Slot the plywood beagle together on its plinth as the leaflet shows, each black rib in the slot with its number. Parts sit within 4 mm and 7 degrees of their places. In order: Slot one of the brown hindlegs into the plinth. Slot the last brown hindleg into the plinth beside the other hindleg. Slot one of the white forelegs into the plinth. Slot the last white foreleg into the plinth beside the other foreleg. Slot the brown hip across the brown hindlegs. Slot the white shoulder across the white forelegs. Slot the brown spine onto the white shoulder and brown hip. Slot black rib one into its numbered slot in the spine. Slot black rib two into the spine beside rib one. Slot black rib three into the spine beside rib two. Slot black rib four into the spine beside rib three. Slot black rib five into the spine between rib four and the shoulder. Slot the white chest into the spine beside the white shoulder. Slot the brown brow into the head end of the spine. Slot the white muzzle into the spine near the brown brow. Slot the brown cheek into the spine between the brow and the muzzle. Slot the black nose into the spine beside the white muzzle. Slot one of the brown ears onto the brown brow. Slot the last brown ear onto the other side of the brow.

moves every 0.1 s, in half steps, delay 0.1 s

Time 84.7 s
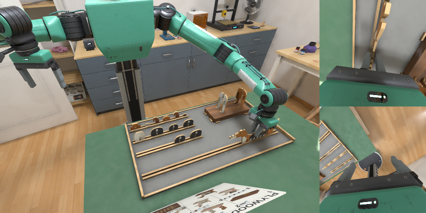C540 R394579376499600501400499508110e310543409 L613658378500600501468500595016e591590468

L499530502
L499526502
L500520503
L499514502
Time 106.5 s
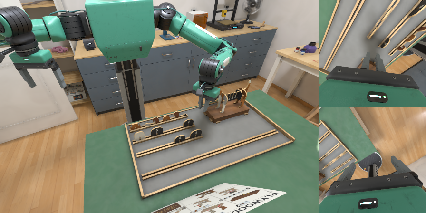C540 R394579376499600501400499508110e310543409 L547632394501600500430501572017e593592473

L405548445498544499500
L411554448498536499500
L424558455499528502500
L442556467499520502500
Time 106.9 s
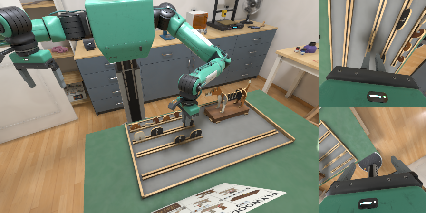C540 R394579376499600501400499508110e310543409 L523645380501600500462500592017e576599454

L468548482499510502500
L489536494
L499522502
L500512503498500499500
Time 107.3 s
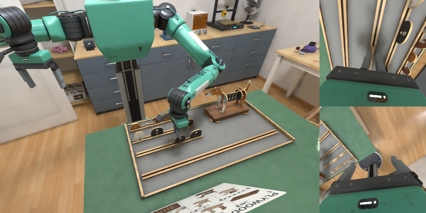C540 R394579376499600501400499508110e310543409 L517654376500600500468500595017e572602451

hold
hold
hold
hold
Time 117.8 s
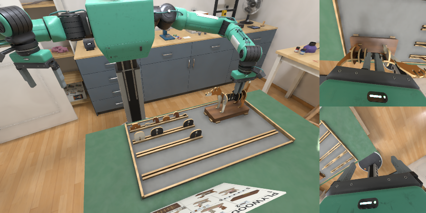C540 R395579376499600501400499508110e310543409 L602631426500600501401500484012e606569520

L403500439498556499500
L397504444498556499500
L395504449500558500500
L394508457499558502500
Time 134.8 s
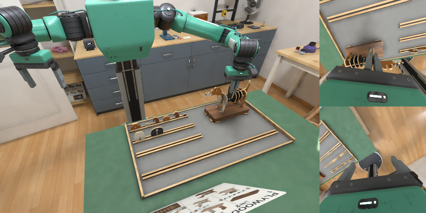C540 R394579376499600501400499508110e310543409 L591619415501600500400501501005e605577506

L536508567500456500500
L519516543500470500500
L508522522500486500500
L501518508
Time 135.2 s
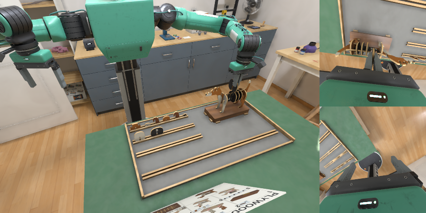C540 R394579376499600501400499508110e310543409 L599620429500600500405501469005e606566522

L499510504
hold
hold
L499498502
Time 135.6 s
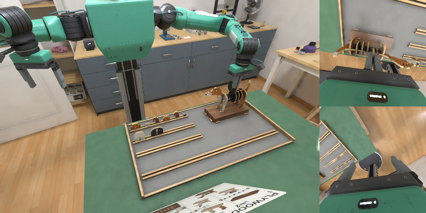C540 R395579376499600501400499508110e310543409 L600623430500600501405501468005e606566523

hold
hold
hold
L497498500
hold
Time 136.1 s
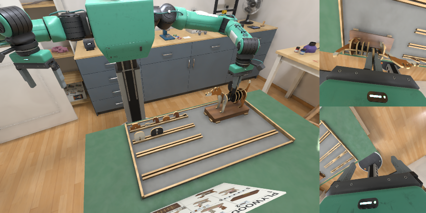C540 R395579376499600501400499508110e310543409 L600623430500600501405501468005e606566523

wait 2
L498500503
L498506503
L499510502
L499510502
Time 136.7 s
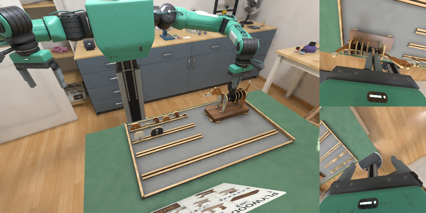C540 R394579376499600501400499508110e310543409 L599624430500600501405501468005e606566523

L499508502
L499508502
L498508503
L498508503
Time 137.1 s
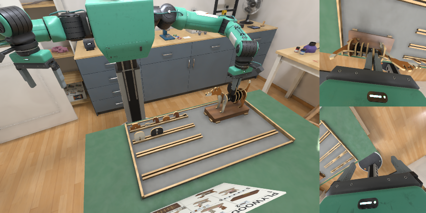C540 R394579376499600501400499508110e310543409 L599627430500600501405501468005e606567523

L499508502
L499510502
L499510502
L499508502
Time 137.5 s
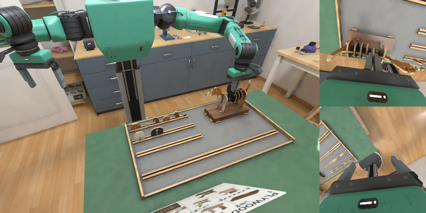C540 R394579376499600501400499508110e310543409 L599629430500600501405501468005e606567523

L499508502
L499508502
L499508502
L499508502
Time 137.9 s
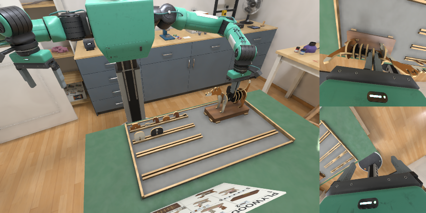C540 R394579376499600501400499508110e310543409 L599631430500600501405501468005e606568522

L499508502
L500508503
L500508503
L499508502
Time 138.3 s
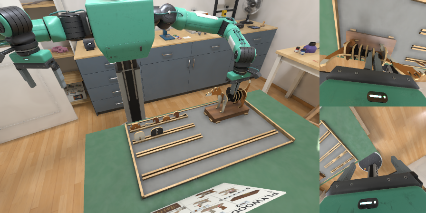C540 R394579376499600501400499508110e310543409 L599633430500600501405501468005e606569522

L499510502
L499510502
L499508502
L499508502
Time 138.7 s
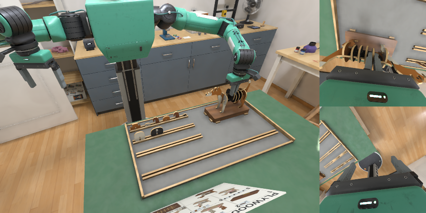C540 R394579376499600501400499508110e310543409 L599636430500600501405501468005e606570522

L499508502
L499508502
L499508502
L499508502
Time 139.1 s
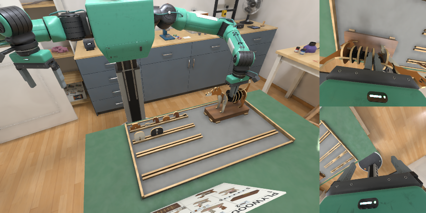C540 R394579376499600501400499508110e310543409 L599638430500600501405501468005e605571522

L499508502
L498508503
L498506503
hold
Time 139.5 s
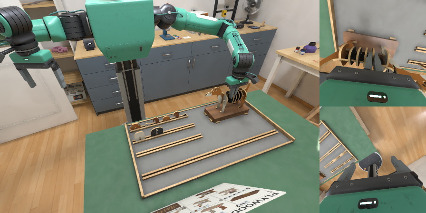C540 R394579376499600501400499508110e310543409 L599640430500600501405501468005e605572522

hold
L499500502500498500510
L499500502500498500507
hold
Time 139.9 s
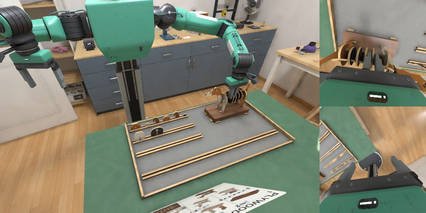C540 R394579376499600501400499508110e310543409 L599641430500600501406501467013e605572522

hold
L499488502
L499474502
L499462502500502500500
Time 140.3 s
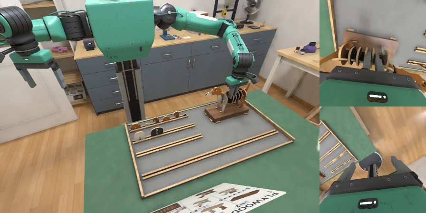C540 R395579376499600501400499508110e310543409 L599639430500600501406501467012e605572522

L496454499e504484495
L484458488500504500500
L466470473500510500500
L441484458500518500505
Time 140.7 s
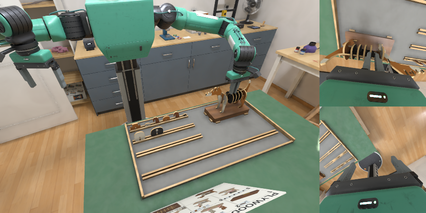C540 R394579376499600501400499508110e310542409 L597631428500600501405501470012e606569521

L420496444500526500500
L405506440500534500500
L398510442500542500500
L397512446500548500500
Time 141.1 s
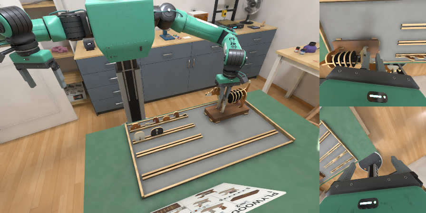C540 R395579376499600501400499508110e310542409 L576631414500600501400500496017e602584502

L396516448500552500500
L393518451500552500500
L394518457499552502500
L391518460499552502500
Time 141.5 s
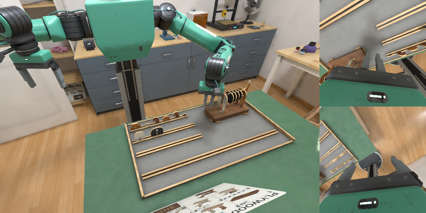C540 R394579376499600501400499508110e310542409 L555635404501600501405500531017e597592488

L390520461498552499500
L389520463498552499500
L390520469499552502500
L389522473499552502500e449516426
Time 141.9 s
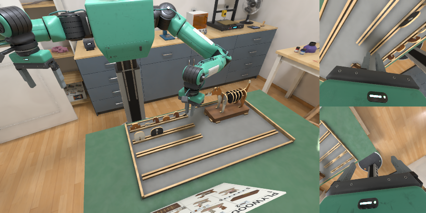C540 R394579376499600501400499508110e310542409 L531639395501600500425501566017e587599471

L386524476500550500500
L387524479500546500500
L387524485499538502500
L399524492499530502500
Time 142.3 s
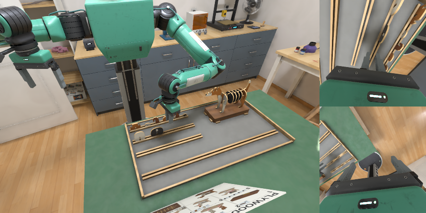C540 R394579376499600501400499508110e310543409 L505645390501600500454500589017e574603455

L414526496499522502500
L439526500499514502500
L466524501500508500500
L488520503
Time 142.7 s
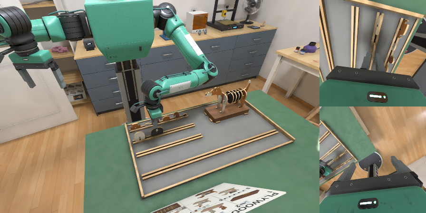C540 R394579376499600501400499508110e310543409 L488651389501600500468500595017e562607446

L498514503499500502500
L500506503
hold
hold
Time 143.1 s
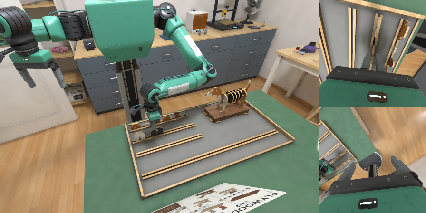C540 R394579376499600501400499508110e310542409 L487654389500600500468500595017e560609446

hold
hold
L503498502
L505498504
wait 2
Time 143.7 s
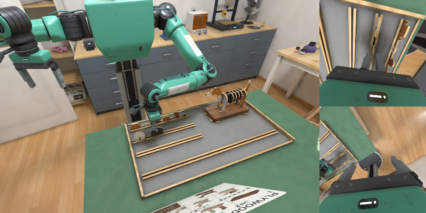C540 R394579376499600501400499508110e310543409 L488653389500600500468500595017e561608446

hold
L500506503
L502516501
L502524501
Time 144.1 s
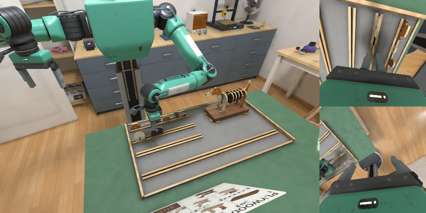C540 R394579376499600501400499508110e310543409 L488655389500600500468500595017e561609447

L500528503
L500526503
L502518504
L500508503
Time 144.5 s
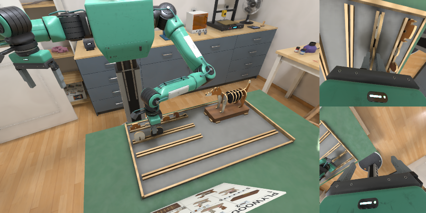C540 R394579376499600501400499508110e310543409 L488661389500600500468500595017e560611448

hold
L502498501
L502498501500500500483
hold
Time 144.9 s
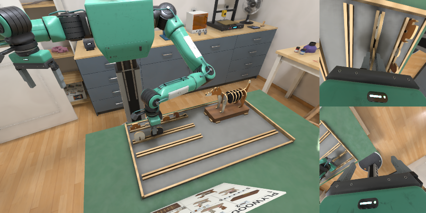C540 R394579376499600501400499508110e310543409 L488661389500600500468500595006e560611448

hold
hold
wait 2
L500482503
L503466502
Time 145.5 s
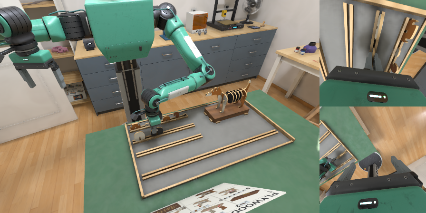C540 R394579376499600501400499508110e310543409 L488661389500600500468500595005e560611448

L512450507500498500500
L527438514500494500500
L549426521500488500500
L570420528500480500500e563454517
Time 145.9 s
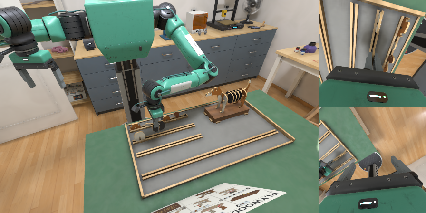C540 R394579376499600501400499508110e310543409 L493647391500600499463501593005e566606449

L584418533500472500500e581428521
L587420536500464500500e584418529
L588424537503458500500e581416536
L591426539503454500500e574426548
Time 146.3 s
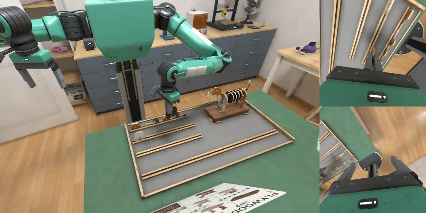C540 R394579376499600501400499508110e310543409 L510632397500600499444501583005e580594453

L594430539502452501500e564446564
L597432539500450500500e556456570
L599436540500450500500
L600442541502450501500
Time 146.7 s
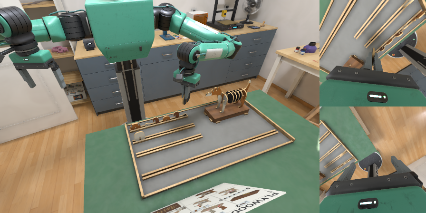C540 R394579376499600501400499508110e310543409 L533615405500600499415501553005e597579471

L603446541503450500500
L604452542501450498500
L606460541500452500500
L609468543500452500500
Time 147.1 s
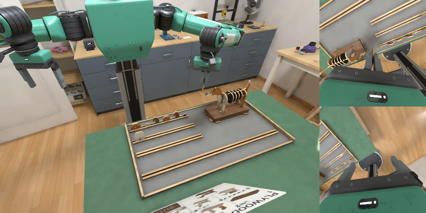C540 R394579376499600501400499508110e310543409 L554605413500600500402500522005e604572486

L610482544500452500500
L610496544500454500500
L606520541501460498500
L600542538501466498500
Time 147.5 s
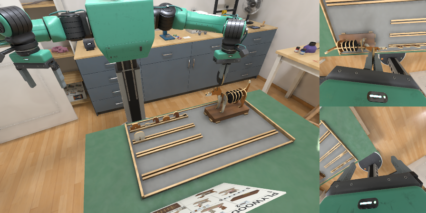C540 R394579376499600501400499508110e310543409 L578603422500600500401500486005e608564507

L578560531500474500500
L555568524498482499500
L528558512498490499500
L509542505
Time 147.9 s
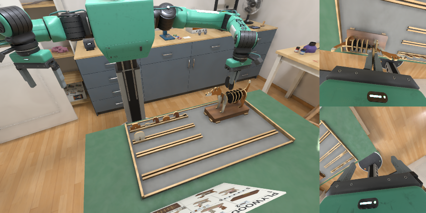C540 R395579376499600501400499508110e310543409 L594617428500600501405500469005e608560520

L500526503501498498500
L499512502
L499504502
L499500502
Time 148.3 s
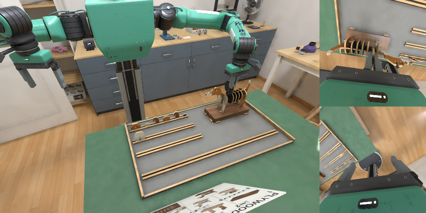C540 R394579376499600501400499508110e310543409 L595622428501600501405501468005e608561520

hold
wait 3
L496498502
hold
hold
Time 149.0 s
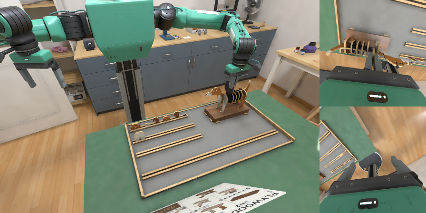C540 R394579376499600501400499508110e310543409 L594622428500600501405501468005e608561520

hold
L499500502
L499504502
L499508502
L498510503
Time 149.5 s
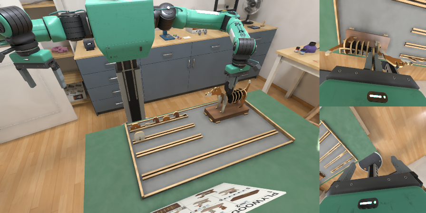C540 R394579376499600501400499508110e310543409 L594623428500600501405501468005e608561520

L498510503
L499508502
L500508500
L499508502
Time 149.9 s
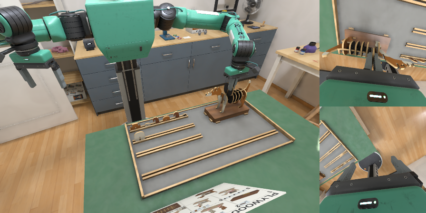C540 R394579376499600501400499508110e310543409 L594626428500600501405501468005e607561520

L499508502
L499508502
L499508502
L498508503
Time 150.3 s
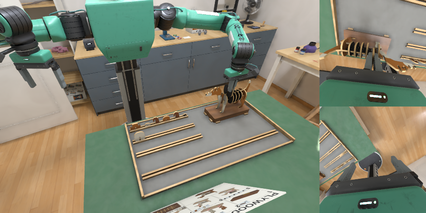C540 R394579376499600501400499508110e310543409 L594628428500600501405501468005e607562520

L498508503
L499508502
L499508502
L499508502
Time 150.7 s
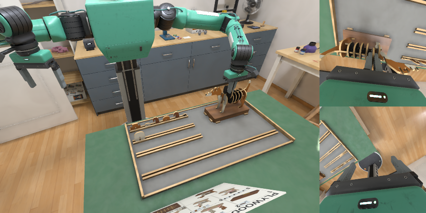C540 R394579376499600501400499508110e310543409 L594630428500600501405501468005e607563519

L500508503
L500508503
L499508502
L499508502
